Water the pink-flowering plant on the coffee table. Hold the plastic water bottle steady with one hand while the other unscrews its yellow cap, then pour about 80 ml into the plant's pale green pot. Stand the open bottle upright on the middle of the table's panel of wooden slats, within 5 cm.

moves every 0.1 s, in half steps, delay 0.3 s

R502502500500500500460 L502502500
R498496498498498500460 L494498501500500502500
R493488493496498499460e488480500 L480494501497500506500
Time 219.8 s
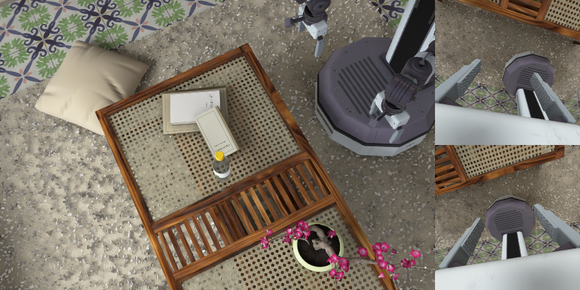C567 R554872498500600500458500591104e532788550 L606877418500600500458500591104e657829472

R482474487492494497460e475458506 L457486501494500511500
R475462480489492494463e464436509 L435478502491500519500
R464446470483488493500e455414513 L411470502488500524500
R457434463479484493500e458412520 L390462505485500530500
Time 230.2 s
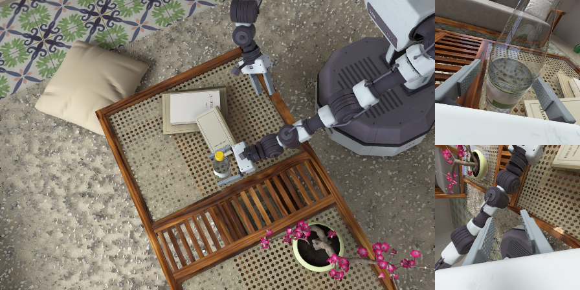C567 R516896461530574440428559537050e518845561 L464944410407526472471500596104e583895446

L502502500500500500460
L500500500500500500460
L500500500500500500460
L500500500500500500461
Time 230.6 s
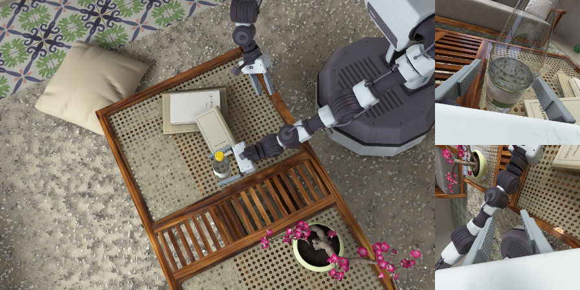C567 R516896461530574440428559537050e518845561 L464944410408526472471500596099e583895446

L502500500
hold
hold
hold
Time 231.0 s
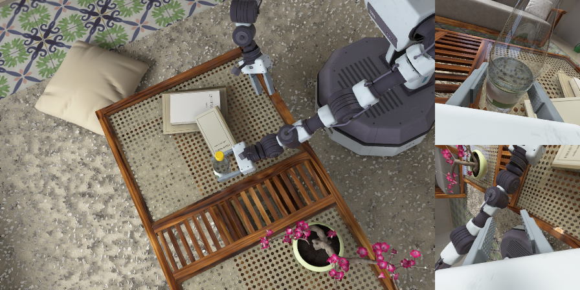C567 R516896461530574440428559537050e518845561 L464944410408526472471500596064e583894446

hold
hold
hold
hold
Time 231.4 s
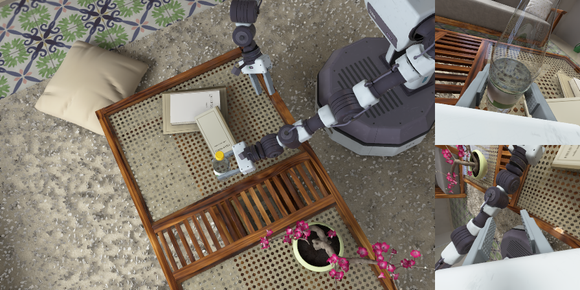C567 R516896461530574440428559537050e518845561 L464944410408526472471500596057e583895446

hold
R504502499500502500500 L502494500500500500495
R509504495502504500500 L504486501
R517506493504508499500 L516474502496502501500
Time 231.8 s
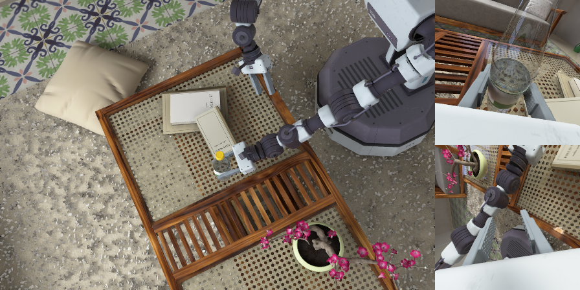C567 R516896461530574440428559537050e518845561 L464944410408526472471500596055e583895446

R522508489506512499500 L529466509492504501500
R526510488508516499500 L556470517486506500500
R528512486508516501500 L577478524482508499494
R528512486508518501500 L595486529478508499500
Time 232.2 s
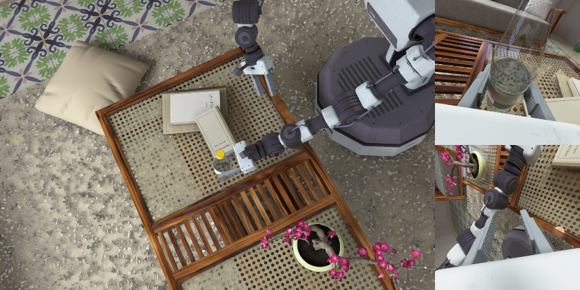C567 R518897460527576440431558542050e518846560 L466940411407526473472502596057e591904448

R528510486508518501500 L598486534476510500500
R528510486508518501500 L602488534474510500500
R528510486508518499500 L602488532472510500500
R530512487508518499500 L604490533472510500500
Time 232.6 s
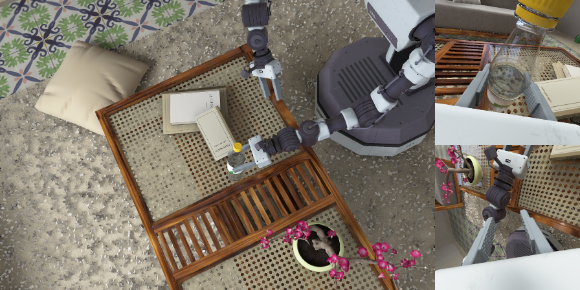C567 R523899457520579442436555553050e518848558 L483938416407525474478516596059e612919451

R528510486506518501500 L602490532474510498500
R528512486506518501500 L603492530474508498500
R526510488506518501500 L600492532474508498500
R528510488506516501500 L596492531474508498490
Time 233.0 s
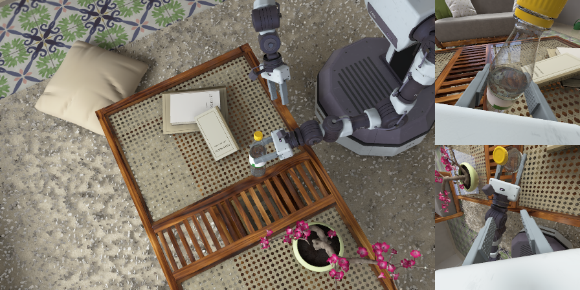C567 R529901454513582444443552563050e518848554 L504937423405523476485533593059e634927452

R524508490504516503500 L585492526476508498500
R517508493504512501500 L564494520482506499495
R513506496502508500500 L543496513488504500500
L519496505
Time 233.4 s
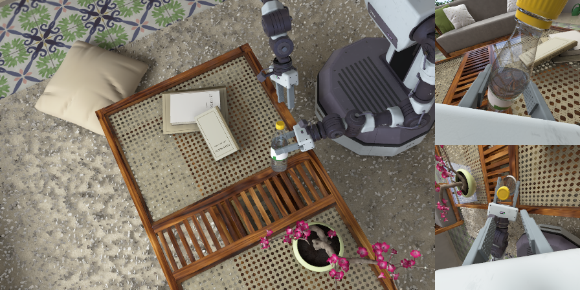C567 R534903452506584446450550571050e519849549 L523935429405522478491548587054e654928453

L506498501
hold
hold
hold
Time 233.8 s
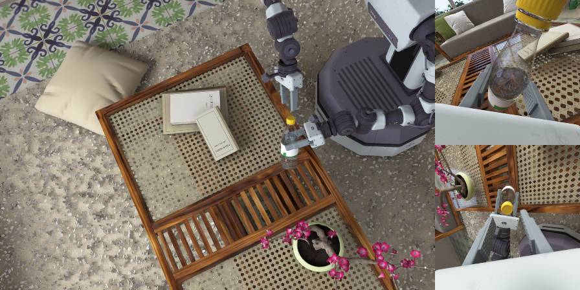C567 R535903451504584447453549574050e519849547 L528935431405521479493553585054e660928453

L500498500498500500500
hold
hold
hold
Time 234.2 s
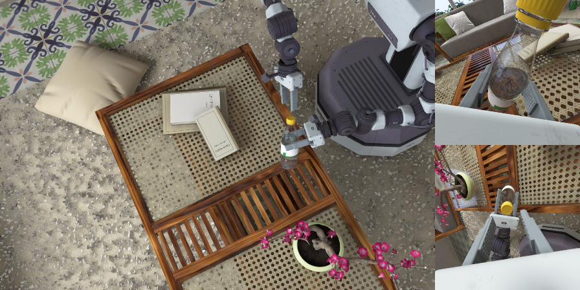C567 R535903451504584447453549574050e519849547 L528935431405521478493553585054e660928453

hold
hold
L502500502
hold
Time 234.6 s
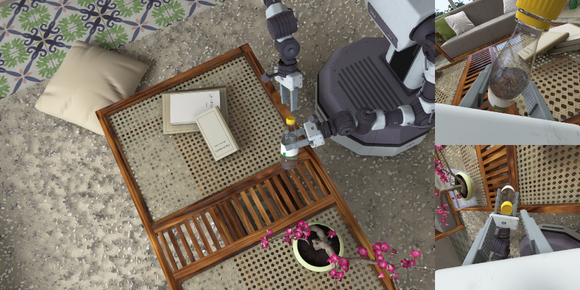C567 R535903451504584447453549574050e519849547 L528935431405521478493553585054e660928453

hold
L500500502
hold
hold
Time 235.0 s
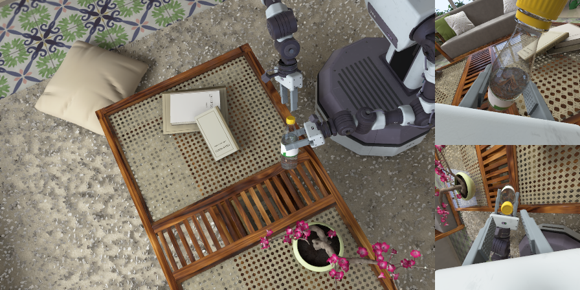C567 R535903451504584447453549574050e519849547 L528935431405521478493553584054e660928453

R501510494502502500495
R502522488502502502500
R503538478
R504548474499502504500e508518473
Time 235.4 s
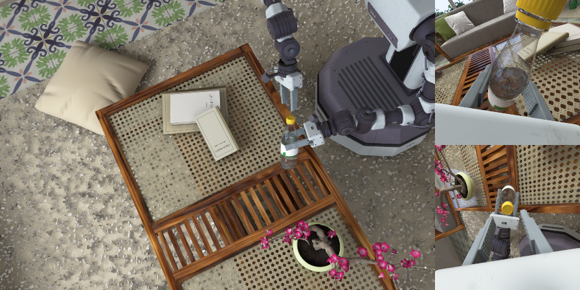C567 R535904451504585447453549574050e519849546 L528935431405521478493553584054e660928453

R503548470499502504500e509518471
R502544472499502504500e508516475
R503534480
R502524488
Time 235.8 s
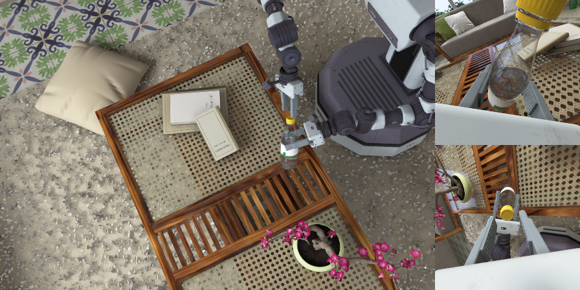C567 R535913445502585447453547575045e521853542 L528935431405521478493553585054e660928453

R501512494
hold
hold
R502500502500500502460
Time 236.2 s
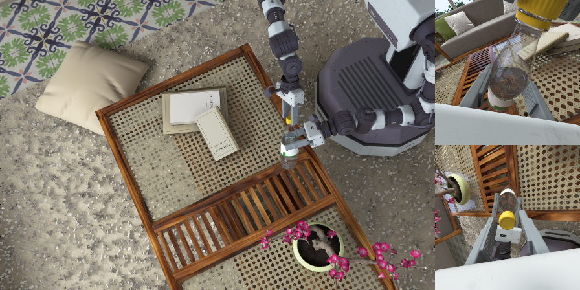C567 R536917443501585447453547575045e522856539 L528935431405521478493553585054e660928453

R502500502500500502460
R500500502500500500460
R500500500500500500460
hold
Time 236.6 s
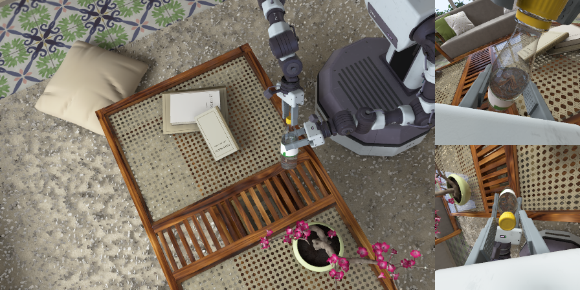C567 R536917443500585447453547575040e522856539 L528935431405521478493553585054e660928453

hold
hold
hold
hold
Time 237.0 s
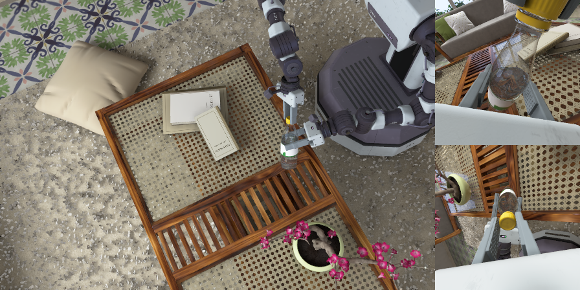C567 R536917443501585447453547575031e522856539 L528935431405521478493553584054e660928453

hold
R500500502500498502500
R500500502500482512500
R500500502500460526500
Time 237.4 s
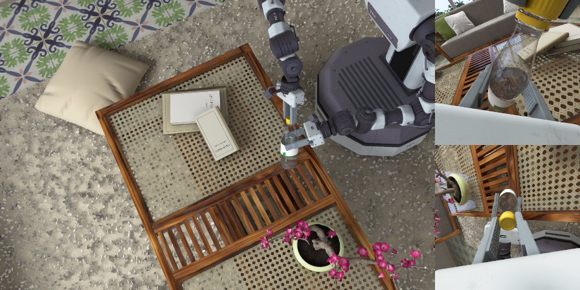C567 R536917443501585447453547575030e522856539 L528935431405521478493553584054e660928453

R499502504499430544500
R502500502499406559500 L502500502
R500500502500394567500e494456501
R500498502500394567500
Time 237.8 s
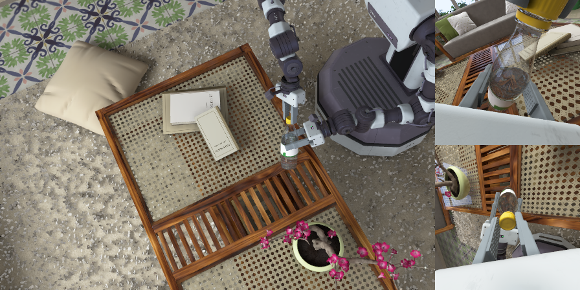C567 R536917443501585447432539562030e522854539 L528935431405520476490553584054e659928455

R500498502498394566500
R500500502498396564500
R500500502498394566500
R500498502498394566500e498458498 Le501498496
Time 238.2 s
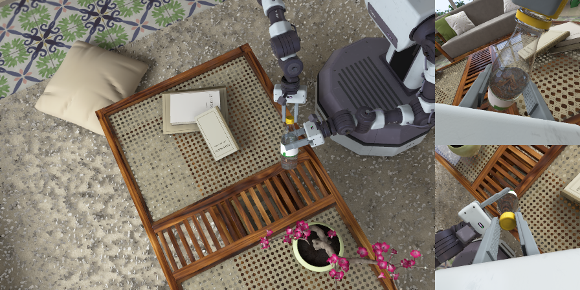C567 R536917443500585448401495491030e521847538 L528935431405522478493554584054e659928453

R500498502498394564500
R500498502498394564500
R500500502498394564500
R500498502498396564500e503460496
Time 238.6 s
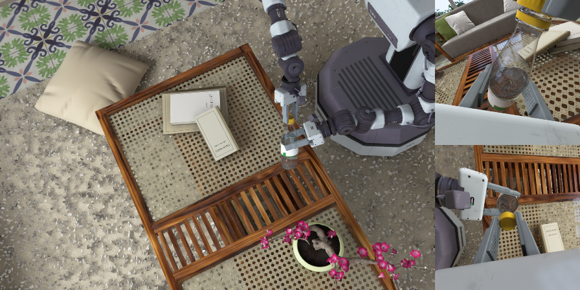C567 R536917443500585448433461437030e521841537 L528935431405522478493554584054e659928454

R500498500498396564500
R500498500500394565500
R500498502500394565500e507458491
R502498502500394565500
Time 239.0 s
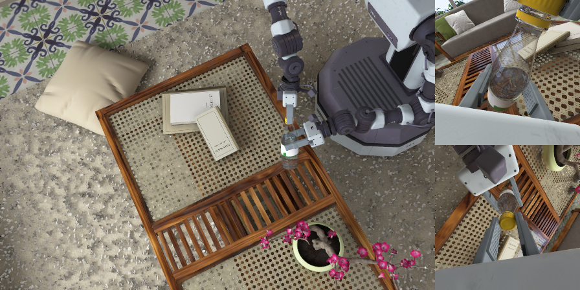C567 R536917443500585447508448415030e522834536 L528935431405522478492553584054e659928454

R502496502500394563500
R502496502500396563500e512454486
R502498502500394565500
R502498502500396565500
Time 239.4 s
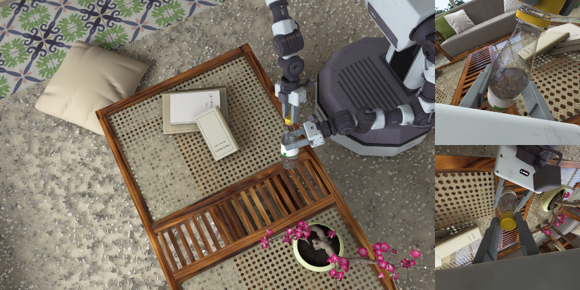C567 R535917443500585447579468448030e523828534 L528935431405522478492552585054e659928453

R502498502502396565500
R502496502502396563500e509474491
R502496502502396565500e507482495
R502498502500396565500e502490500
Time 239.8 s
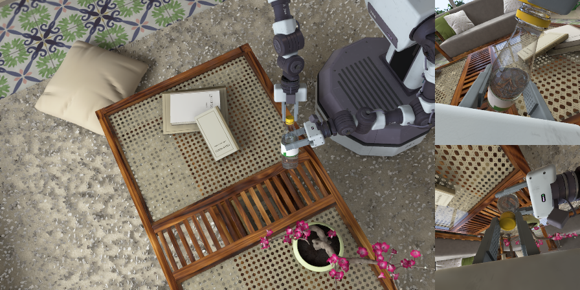C567 R535916443500585447599509514030e525821532 L528935431405521479492551585054e660928453

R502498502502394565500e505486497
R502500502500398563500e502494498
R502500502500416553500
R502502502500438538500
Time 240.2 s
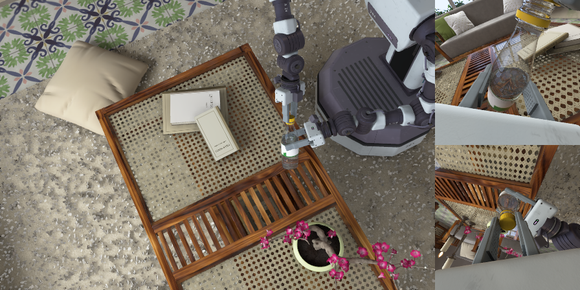C567 R535916443500585447555544571030e526819531 L528935431405521479493553585054e660928453

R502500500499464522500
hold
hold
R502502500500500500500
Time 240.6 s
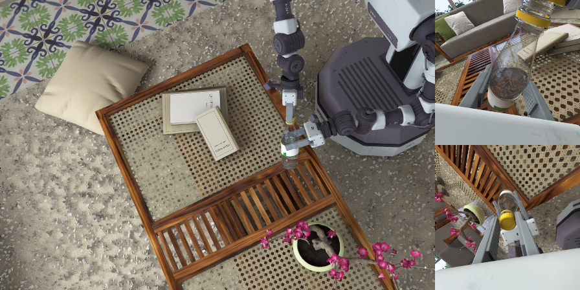C567 R535916443500585447504553585030e527817530 L528935431404521479493553585054e660928453

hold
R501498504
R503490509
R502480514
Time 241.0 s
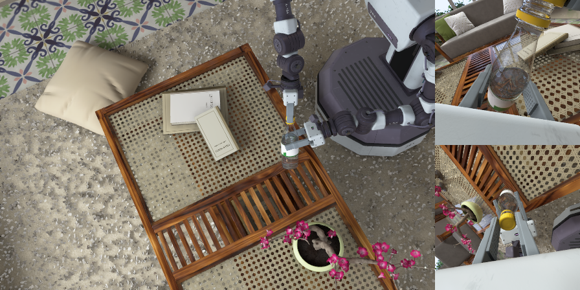C567 R535916443500585447503553585030e527817530 L528935431404521479493553585054e660928453

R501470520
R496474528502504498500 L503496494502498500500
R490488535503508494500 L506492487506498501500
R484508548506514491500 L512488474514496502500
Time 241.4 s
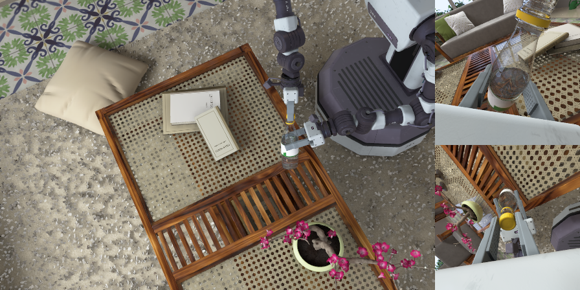C567 R536912446500585447503553585030e527814533 L528935431405521478493553585054e660928453

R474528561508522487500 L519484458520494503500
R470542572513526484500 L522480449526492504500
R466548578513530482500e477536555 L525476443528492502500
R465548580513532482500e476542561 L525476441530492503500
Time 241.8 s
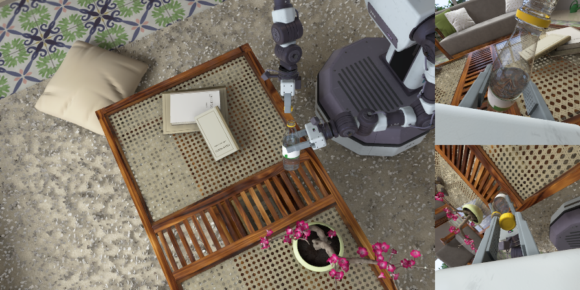C567 R532914456501587451517548586030e525814540 L531932425405522478489543589054e661927450

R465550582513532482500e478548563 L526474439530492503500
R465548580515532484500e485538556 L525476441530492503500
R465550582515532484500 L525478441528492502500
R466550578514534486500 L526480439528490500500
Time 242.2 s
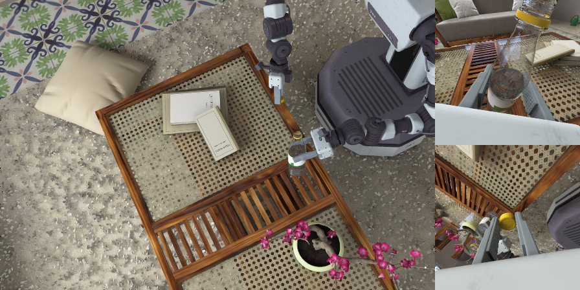C567 R526921469502590457537539584030e520822550 L535929415406525478485526595054e665925442

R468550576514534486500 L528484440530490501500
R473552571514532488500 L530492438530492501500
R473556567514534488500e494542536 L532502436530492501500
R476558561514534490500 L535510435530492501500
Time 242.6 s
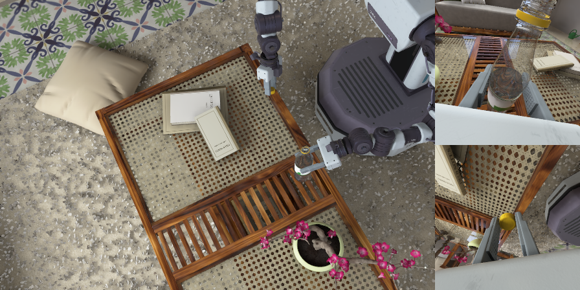C567 R519931484503594466558526577030e518829559 L540925403407529478479506597054e668921431

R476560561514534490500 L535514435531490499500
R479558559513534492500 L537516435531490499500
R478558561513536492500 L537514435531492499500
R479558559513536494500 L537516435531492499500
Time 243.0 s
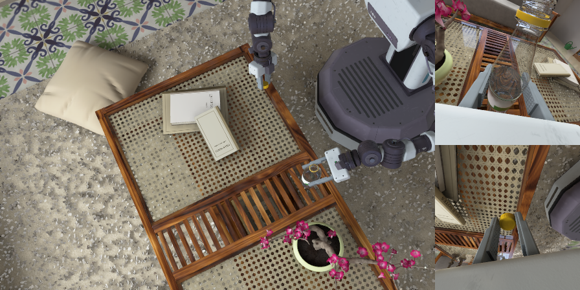C567 R514942496503597474576514563030e518837564 L546926391408533479473486595054e672915423

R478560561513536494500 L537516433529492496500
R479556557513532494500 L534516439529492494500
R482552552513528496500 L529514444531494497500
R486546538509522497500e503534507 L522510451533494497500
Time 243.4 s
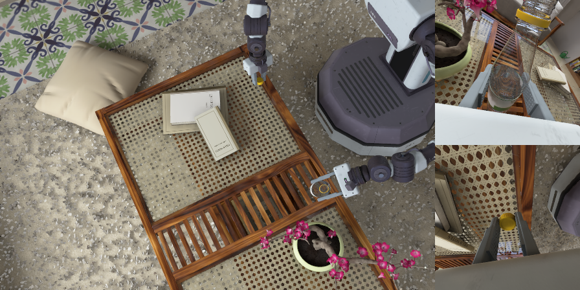C567 R510953508503598482590505544030e518844567 L553929378410539482468467589054e675909416

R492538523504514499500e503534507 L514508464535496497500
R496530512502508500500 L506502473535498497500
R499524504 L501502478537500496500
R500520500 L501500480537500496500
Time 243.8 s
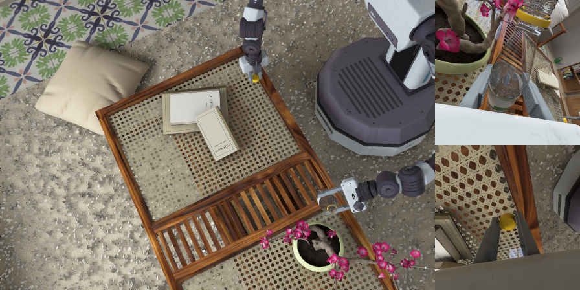C567 R507962516504599488595500530030e518851568 L558932368411544488464449578054e674904409

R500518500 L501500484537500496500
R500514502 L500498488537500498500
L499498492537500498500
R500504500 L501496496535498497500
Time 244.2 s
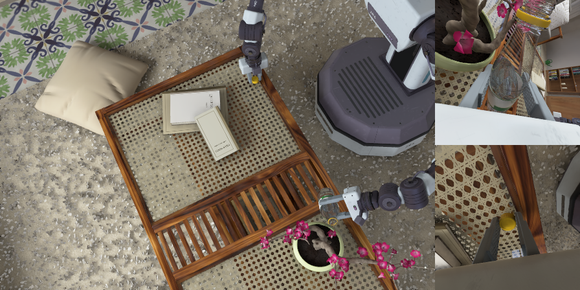C567 R506966516503599489596500528030e519854567 L558932364412548499463432563054e669899403

L500494498535500497500
L500492502535500497500
R502502502 L501490504533500497500
L503492509527500496500
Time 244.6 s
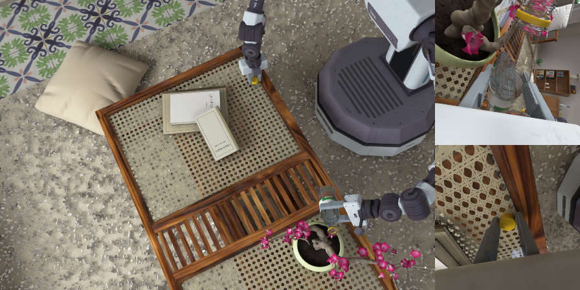C567 R506967516503599489596500529030e519855567 L558932363413548511461420545054e663896398

L503492509520500499500
L501494506512500500500
hold
hold
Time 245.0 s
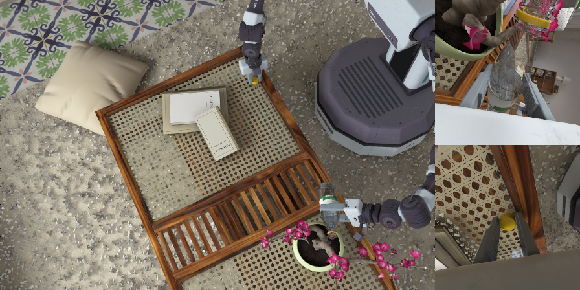C567 R506967516503599489596500529030e519855567 L558930364414547520460413529054e659893395

L500498502502500500500
hold
hold
L502500502
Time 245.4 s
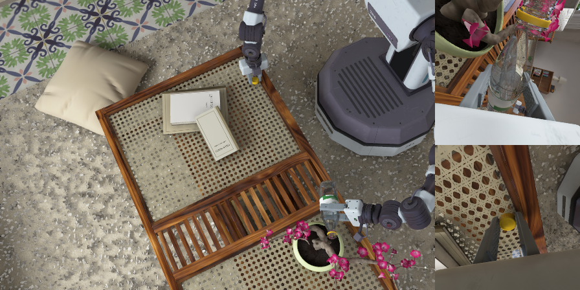C567 R507967516503599489596500529030e519855567 L558930364414546521460413527054e659892395

hold
hold
hold
hold
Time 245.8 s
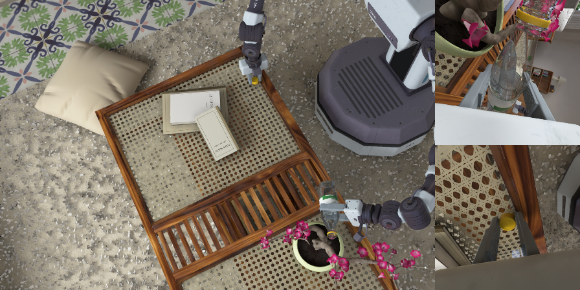C567 R506967516503599489596500529030e519855567 L558930364414546521460412527054e659892395

hold
hold
L502498502
hold
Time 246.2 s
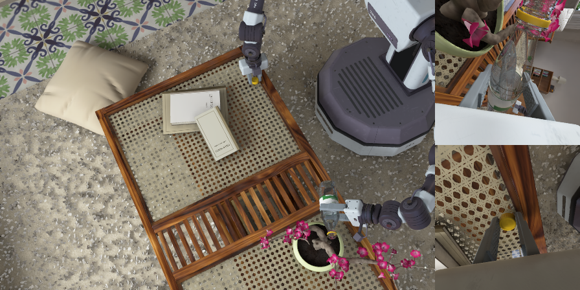C567 R506967516503599489596500529030e519855567 L558930364414546521460412527054e659892395

R500502500500500500515
hold
hold
hold
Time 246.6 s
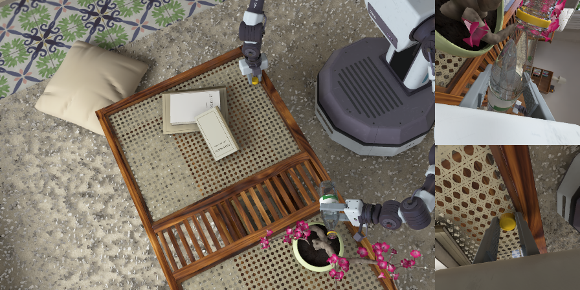C567 R506967516503599489596500529033e519855567 L558930364414546521460412527054e659892395

hold
R506502503500500498500
hold
hold
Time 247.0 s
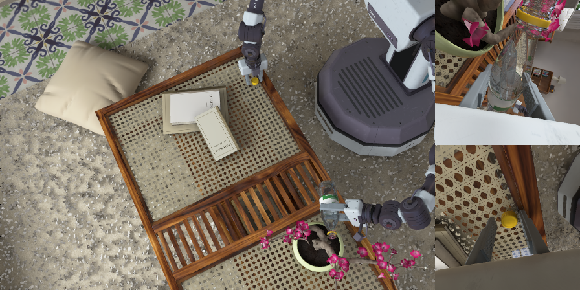C567 R506967516503599488596501529045e519855567 L558930364414546521460412527054e659892395

R507492505 L502498502504500501500
R509478507 L502496502508500499500
R509454509 L502492502514500500500
R499436506 L501488504518502499500
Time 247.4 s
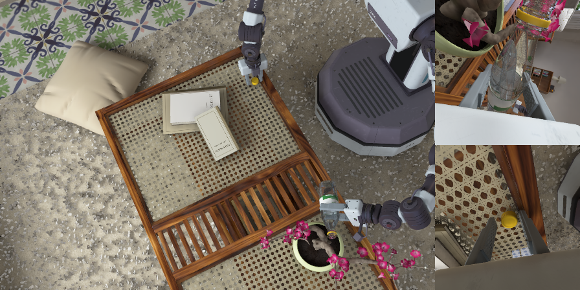C567 R506967516503599488596501529045e519855567 L558930364414546521460412526054e659892395

R497426504498500498500 L499484504520502499500
R497428504 L499482504521500497500e487472482
R497442506 L501484504518500499500e496472485
R499460504 L502488502512500498500e496476487
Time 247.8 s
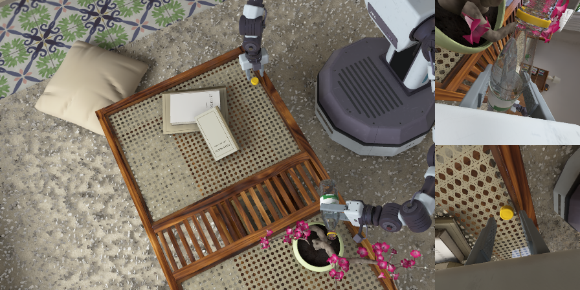C567 R507955517504599488596500529045e518847571 L558928364414544527460410517054e656890393

R500482502 L502494502e497488493
L500496502502500500500e499494496
L502498502
hold
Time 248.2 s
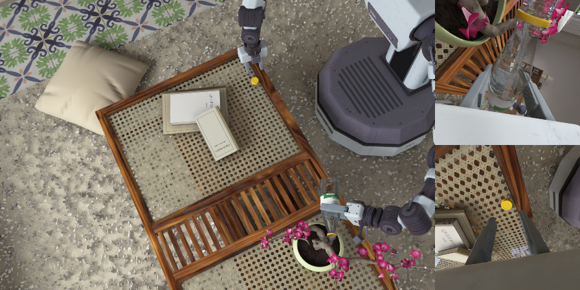C567 R506946517504599488596499529045e518841574 L558926365415542530458410509054e655886391

hold
hold
hold
hold
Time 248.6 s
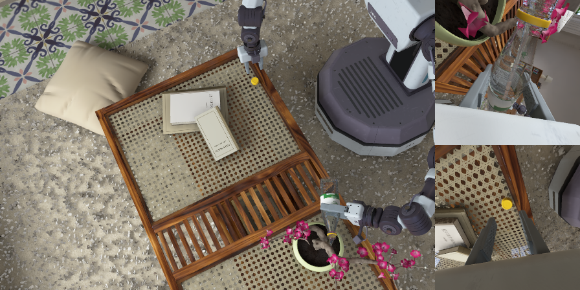C567 R506946517504599488596499529045e518841574 L558926365414542530459409509054e655886391

hold
hold
hold
hold
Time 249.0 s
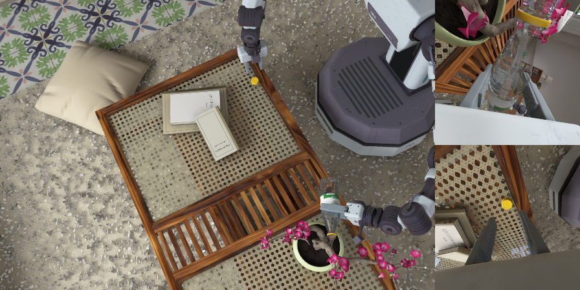C567 R506946517504599488596499529045e518841574 L558926365414542530459409509054e655886391

hold
hold
hold
hold
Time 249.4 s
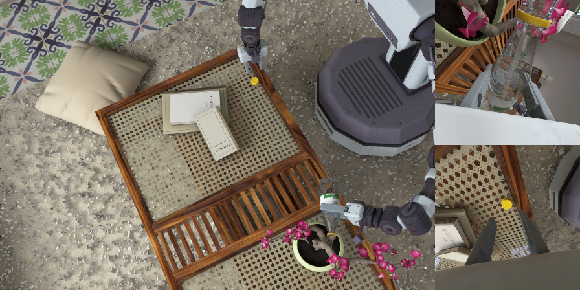C567 R506946517504599488596499529045e518841574 L558926365414542530459409509054e655886391

hold
hold
hold
hold
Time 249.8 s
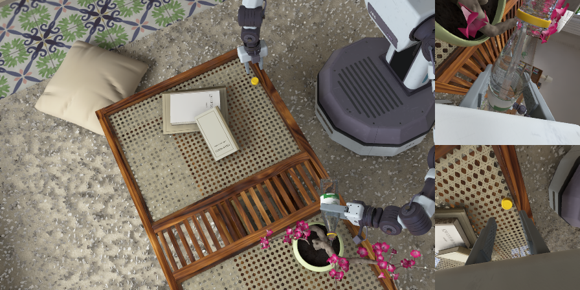C567 R506946517504599488596499529045e518841574 L558926365414542530459409509054e655886391

hold
hold
hold
hold
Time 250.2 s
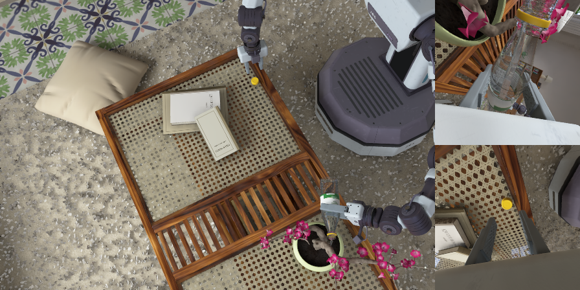C567 R506946517504599488596499529045e518841574 L558926365414542530459409509054e655886391

hold
hold
hold
hold
